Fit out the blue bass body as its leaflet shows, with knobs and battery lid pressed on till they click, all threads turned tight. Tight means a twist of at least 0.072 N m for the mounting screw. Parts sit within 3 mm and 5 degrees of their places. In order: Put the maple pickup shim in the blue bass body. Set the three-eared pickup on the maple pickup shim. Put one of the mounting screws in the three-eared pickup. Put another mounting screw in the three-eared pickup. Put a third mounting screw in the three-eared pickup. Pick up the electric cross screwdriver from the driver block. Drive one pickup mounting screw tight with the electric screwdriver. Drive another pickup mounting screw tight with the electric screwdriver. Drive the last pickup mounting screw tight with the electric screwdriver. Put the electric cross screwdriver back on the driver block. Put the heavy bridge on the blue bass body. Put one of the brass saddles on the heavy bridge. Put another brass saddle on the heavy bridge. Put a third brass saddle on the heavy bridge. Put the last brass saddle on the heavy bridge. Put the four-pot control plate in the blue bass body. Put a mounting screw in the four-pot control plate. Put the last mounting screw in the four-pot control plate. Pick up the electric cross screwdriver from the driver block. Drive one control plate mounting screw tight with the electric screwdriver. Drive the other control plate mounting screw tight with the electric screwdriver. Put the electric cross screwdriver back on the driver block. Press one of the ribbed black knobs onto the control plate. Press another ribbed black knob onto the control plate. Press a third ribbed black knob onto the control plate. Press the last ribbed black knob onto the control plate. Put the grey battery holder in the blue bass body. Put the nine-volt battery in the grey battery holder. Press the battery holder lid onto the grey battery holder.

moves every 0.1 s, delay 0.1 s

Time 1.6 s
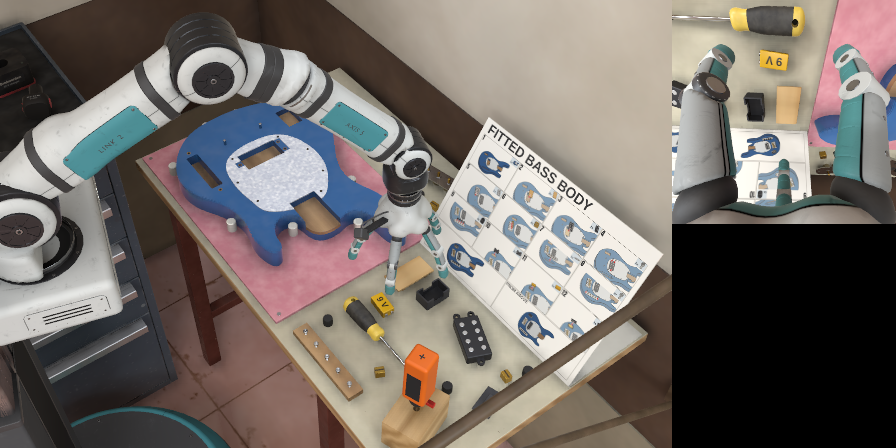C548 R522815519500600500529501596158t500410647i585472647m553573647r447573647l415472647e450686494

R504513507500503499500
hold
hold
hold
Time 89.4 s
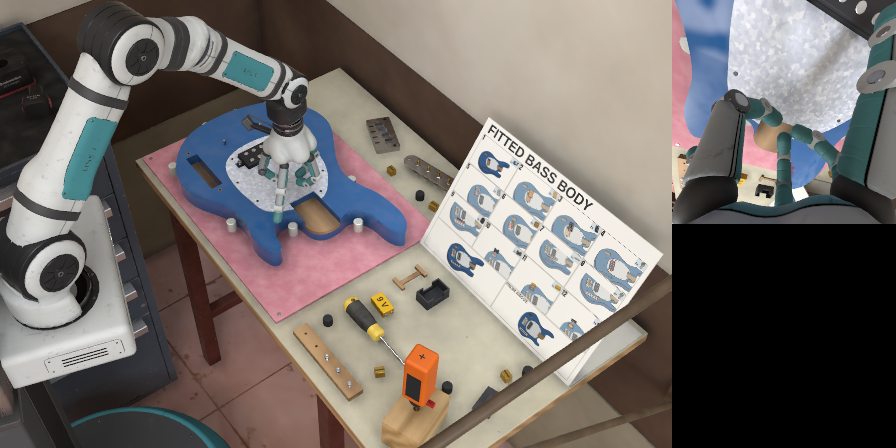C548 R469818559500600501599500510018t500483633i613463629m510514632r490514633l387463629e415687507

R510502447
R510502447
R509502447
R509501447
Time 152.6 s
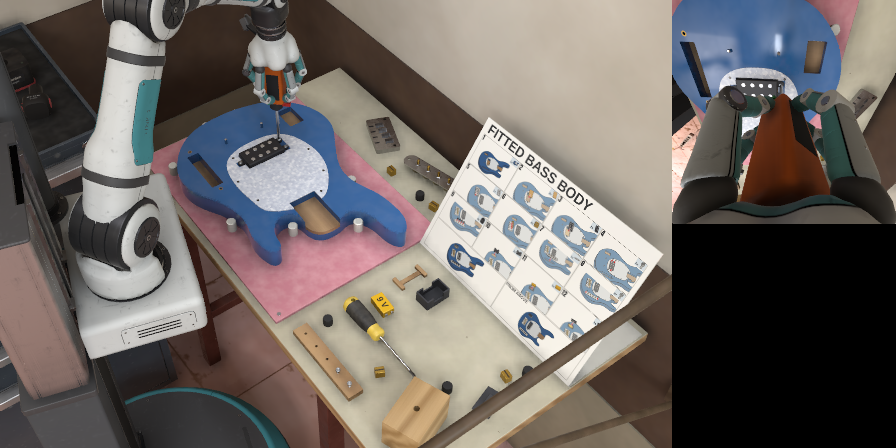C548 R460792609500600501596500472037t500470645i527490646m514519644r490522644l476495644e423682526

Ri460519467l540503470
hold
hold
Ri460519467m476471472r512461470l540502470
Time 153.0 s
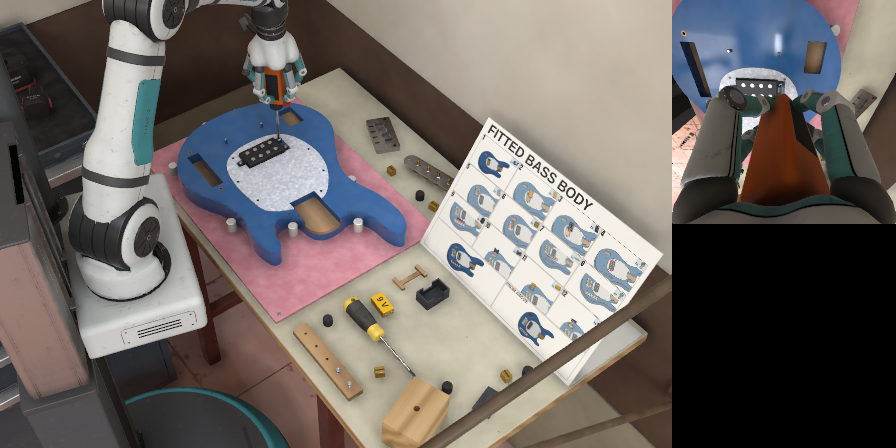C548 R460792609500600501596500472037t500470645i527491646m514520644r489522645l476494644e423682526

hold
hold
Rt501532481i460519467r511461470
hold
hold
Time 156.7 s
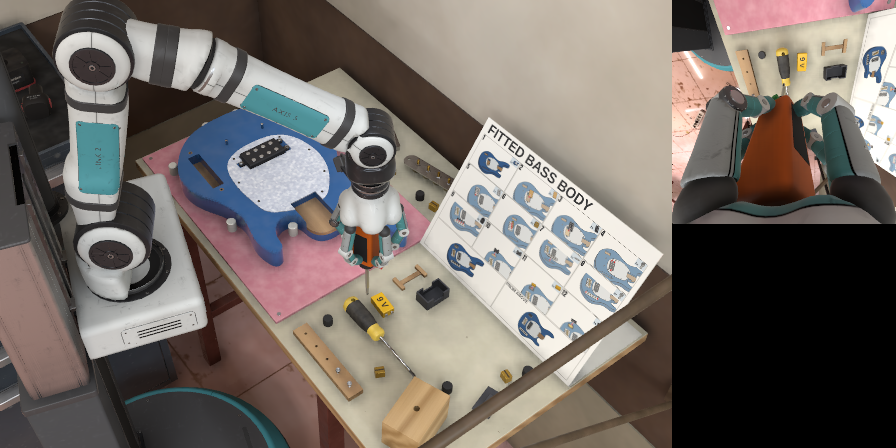C548 R509779481500600501589501455036t500470645i525495644m507522643r484520645l474491646e419669482

R520496448499504499500
R520496449499504500500
R520497449499503500500
R520498449499503500500
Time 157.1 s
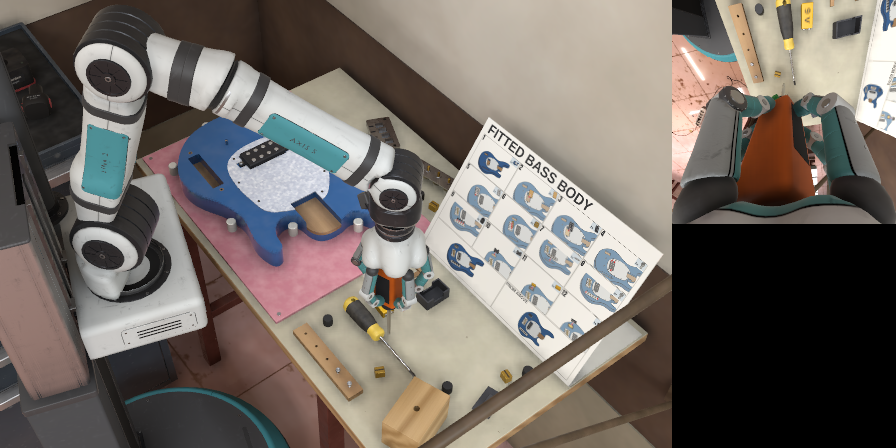C548 R516778462500600501587501451036t500470645i525495644m507522643r484520645l474491646e428672477

R519499450499503500500
R517501454499503499500
R512505467499503499500
R507507481
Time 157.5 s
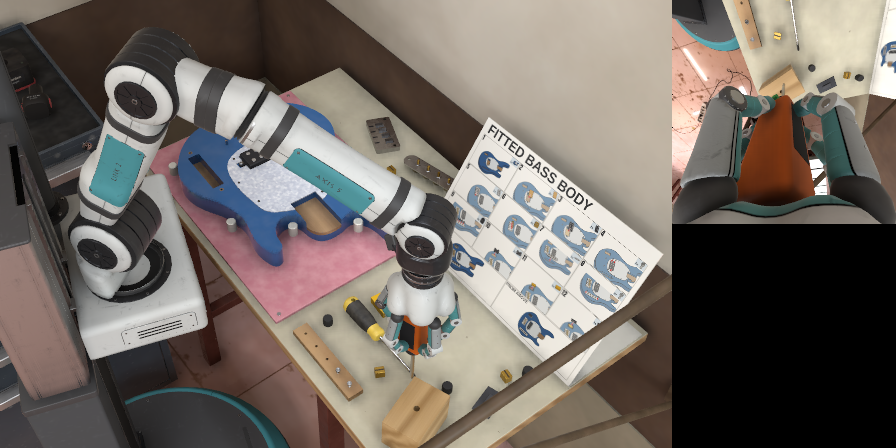C548 R525779441500600501585500447036t500470645i525495644m507522643r484520645l474491646e437676471

R502504493
hold
R498498501
hold
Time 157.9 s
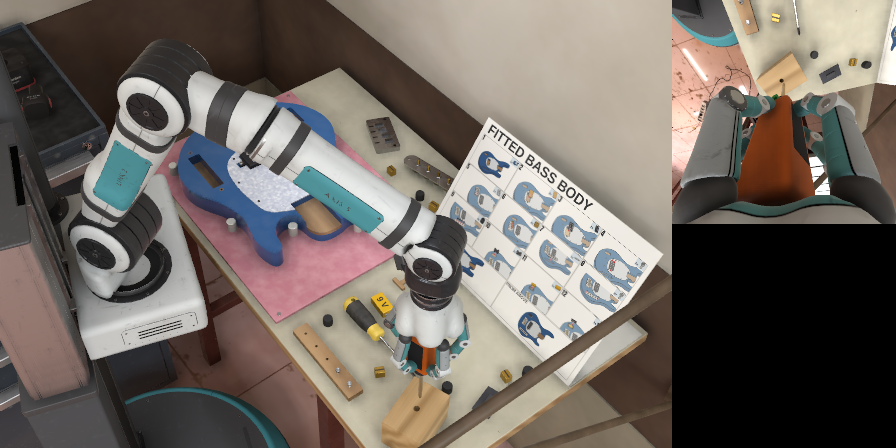C548 R526781438500600500584500446036t500470645i525495644m507522643r484520645l474491646e439676470

hold
Rt500531481i462511470m485466471r523467469l541512468
R499498501
hold
hold
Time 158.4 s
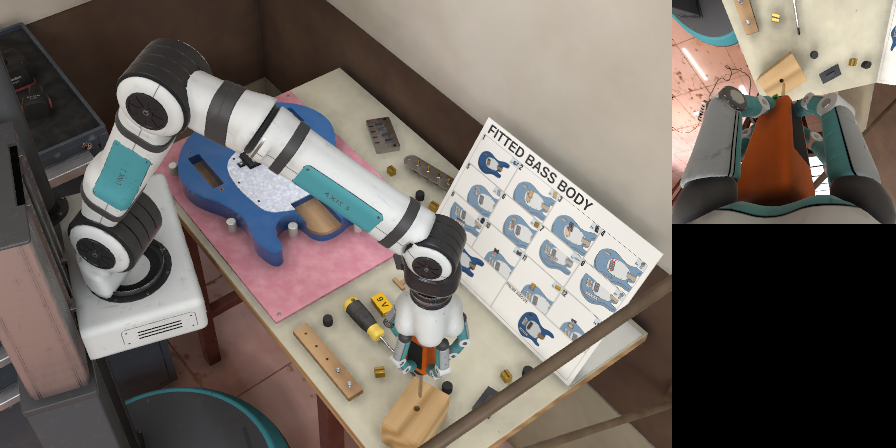C548 R526781438500600500584500446036t500470645i525495644m507522643r484519645l474490646e439676470

hold
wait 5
R498506499500497500500
R496515497500494500500
R496516497500495501500
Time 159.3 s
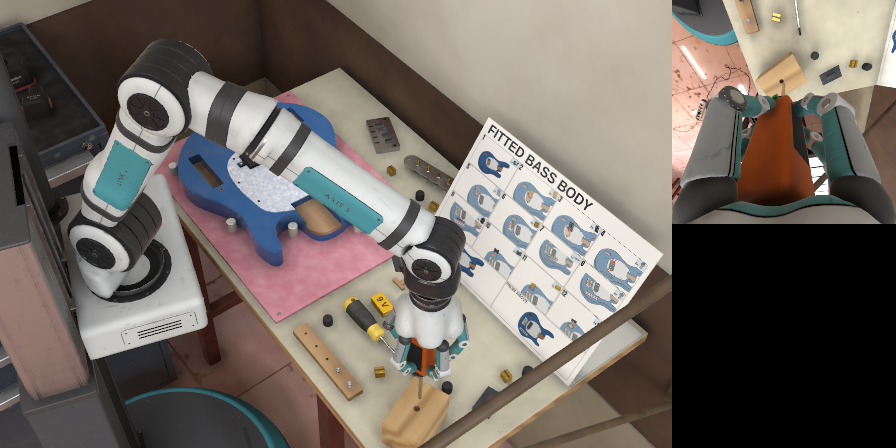C548 R525785437500600500587500450036t500470645i525495644m507522643r484519645l474490646e440677469

R498511498500497500500
R499508499
R498509500
R498514500
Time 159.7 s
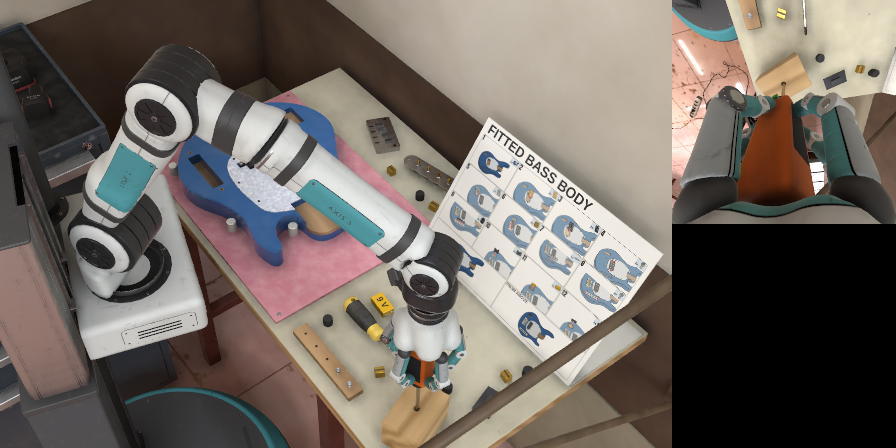C548 R525790437500600500588500452036t500470645i525495644m507522643r484519645l474490646e442678468

R499520500
R500523500
R499523500m486466472r524468470l541513469
R498517500
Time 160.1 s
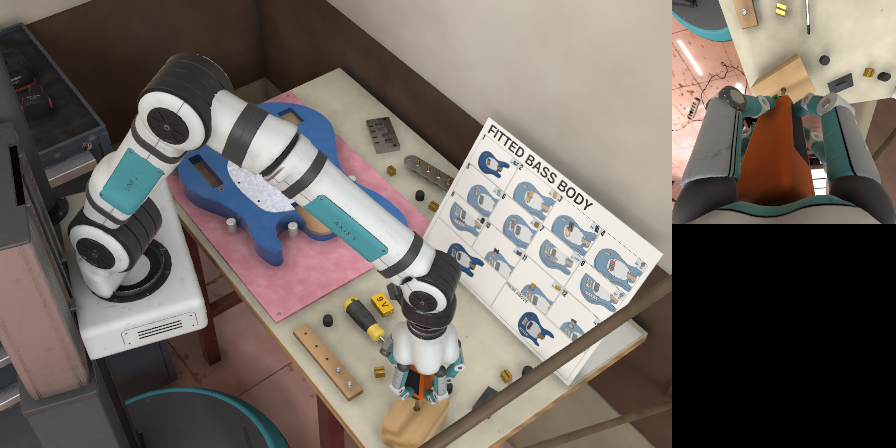C548 R525802437500600500588500452036t500470645i525495644m507522643r484519645l474490646e446681467

R498510500
R498504500
hold
hold
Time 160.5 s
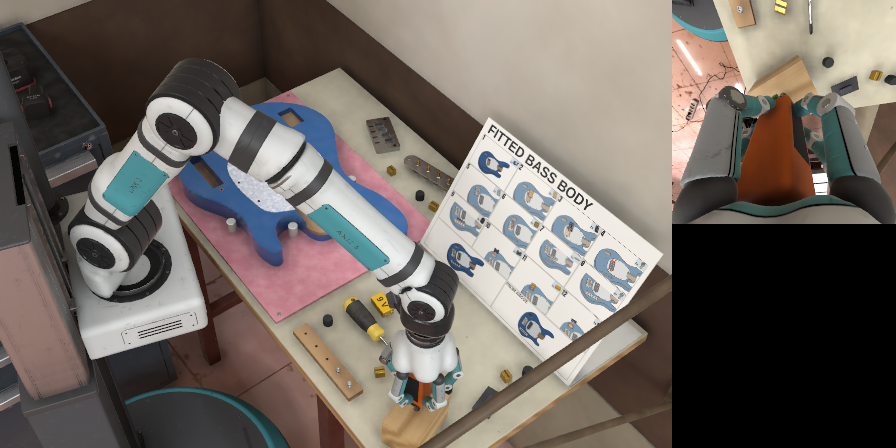C548 R525804437500600500588500452036t500470645i525495644m507522643r484519645l474490646e448682466

R499500500t500525487i469509479m486474480r518474479l533510479
Rt500509497i488503495m496489495r507490495l512504495
Rt500499500i500500501m500500501r501500500l501500500
Ri501500500m501500500r501500500l499500500
Rt500500499m500500499r500500499
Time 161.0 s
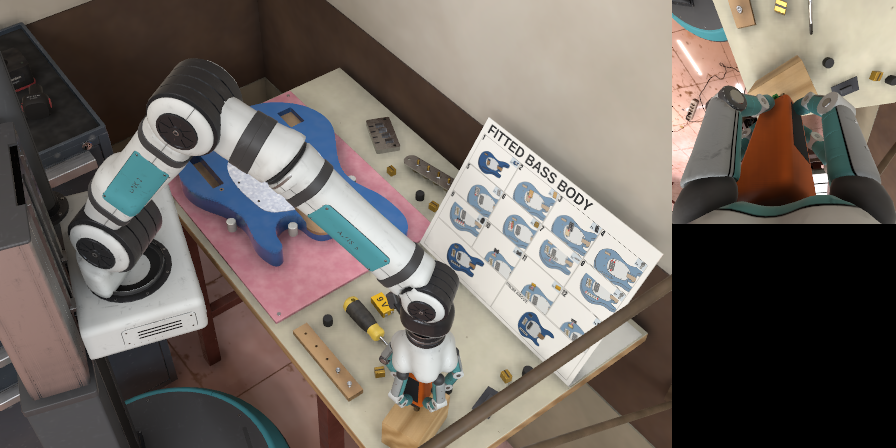C548 R525804437500600500588500452041t500467646i528494646m509524645r483521646l472490647e448682466

Rt500500499m500500499r500500499l500500499
Rt500498499i501500499m501501499r498501499l498499499
Rt500493500i508496500m508507501r495507500l492498500
Rt500488501i513493500m514513501r491514500l487497500
Rt500491501i511493501m514510502r493511501l490498500
Rt500496501i506496501m509505501l494499500
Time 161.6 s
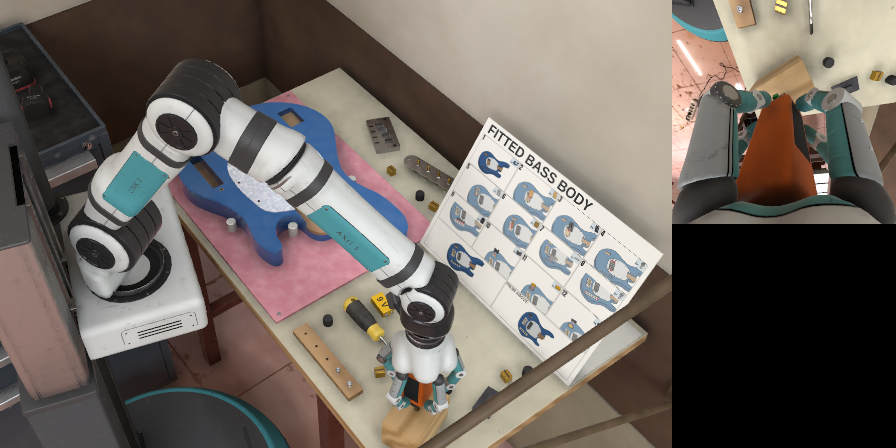C548 R525804437500600500588500452062t500458646i536490645m518532645r477530646l463488646e448682466

Rt500501500m504501501
Rt500502501
Rm501500501
hold
Rr501500500
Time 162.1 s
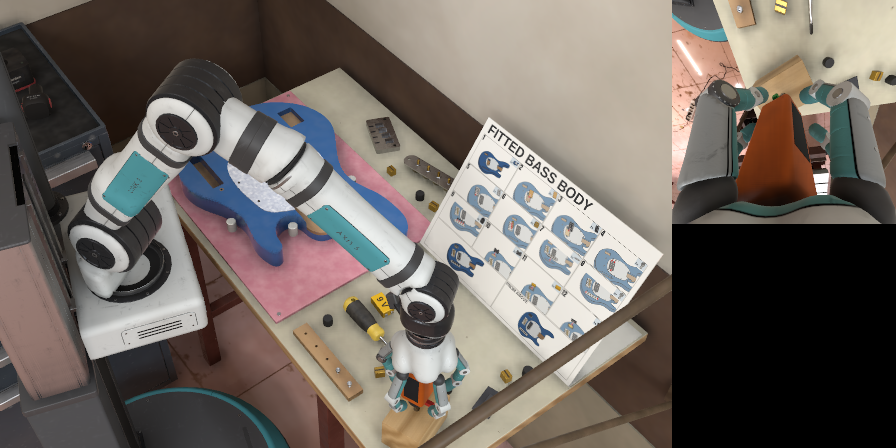C548 R525804437500600500588500452069t500458647i540487646m525535647r475534646l460487646e448682466

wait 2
R499487500
R499473500
R499459500
R499451500
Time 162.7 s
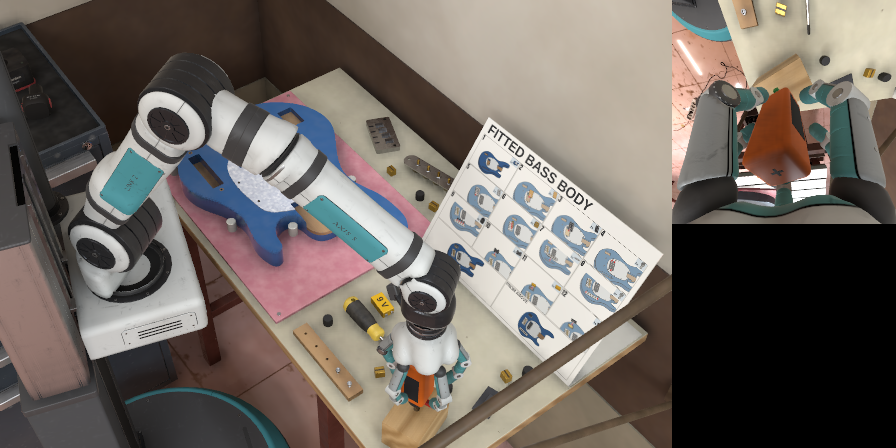C548 R525794437500600500588500452069t500458647i540487646m525534647r475534646l460487646e443679468

R499446501
R498447505
R497454518500498501500
R496464532500496501500
